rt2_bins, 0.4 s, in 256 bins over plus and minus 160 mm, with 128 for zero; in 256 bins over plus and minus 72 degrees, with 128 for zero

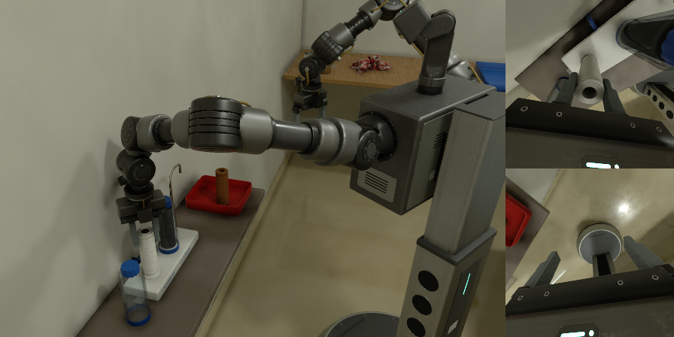R 457 15 234, 0 0 -100, 0 -100 0, 110. L 340 698 150, 0 0 -100, -22 -98 0, 41. Base. Camera -529 1039 854, 68 -54 -49, -62 -79 0

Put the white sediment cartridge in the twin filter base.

0 128 128 128 128 128 128 0 128 128 128 128 128 128 94 128 128 128
